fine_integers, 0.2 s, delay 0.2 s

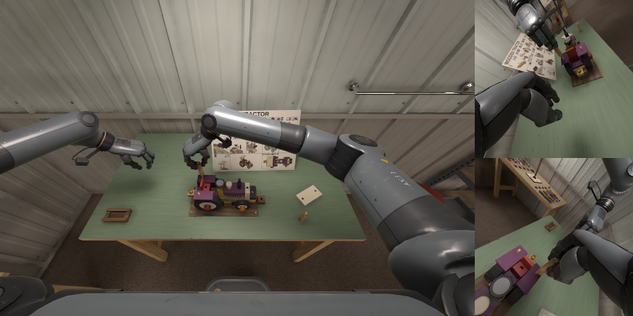R 508 144 1037, -1 0 -100, -23 97 0, 8, tips 16 34 123, 25 61 125, 6 56 124, -14 43 56. L 520 366 1013, 1 -1 -100, -34 94 -1, 15, tips 17 -31 124, 25 -63 124, 6 -62 124, -13 -40 67. Base. Head 0 50. Camera 127 0 1529, 64 0 -77, 0 -100 0
50804,14357,103731,3652,-31080,33,831,1632,3402,12309,2480,6143,12487,560,5622,12413,-1353,4258,5645,52028,36581,101265,-5382,30894,-118,1509,1673,-3096,12365,2494,-6271,12423,560,-6238,12429,-1310,-4018,6669,0,0,0,16,8725

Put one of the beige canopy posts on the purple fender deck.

50811,14209,102789,3638,-30872,-627,0,1818,4547,12000,2380,5238,12187,560,5301,12284,-1343,4263,5637,52004,36564,101270,-5382,30894,-116,1555,1684,-3035,12368,2454,-6280,12421,560,-6243,12426,-1316,-4017,6679,-1,0,3,16,8736
